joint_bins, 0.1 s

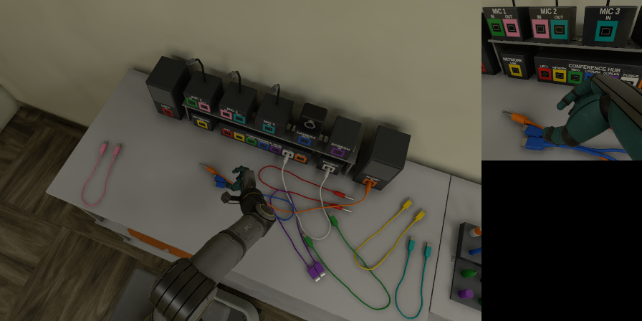R joints 26 17 9 124 -90 -40 109, 497 28 64, 8 70 -71, 99 -12 0, 19, tips 12 17 105, 13 61 105, 6 37 63. Torso joints 495. Base. Camera 157 -150 1000, 39 17 -91, 37 -93 -1

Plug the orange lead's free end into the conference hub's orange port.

126 130 129 127 129 127 124 60 128 128 128 128 128 128 128 128 128 128 128 128 128
